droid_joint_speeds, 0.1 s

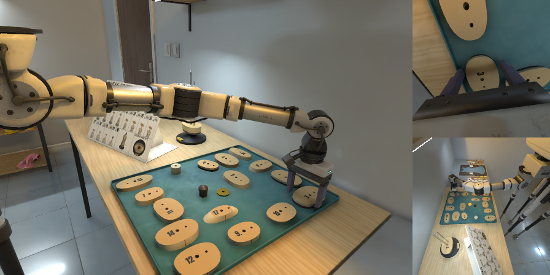R joints -9 81 92 56 -83 -83 -49, 864 -218 28, 0 0 -100, -4 100 0, 82. Torso joints 675. Base. Camera 280 -532 447, 54 76 -37, 82 -57 2

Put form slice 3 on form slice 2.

[0.29, -0.03, -0.07, -0.65, -0.02, 0.04, 0.37, 0.25, 0.000, 0.000, 0.000, 0.00]
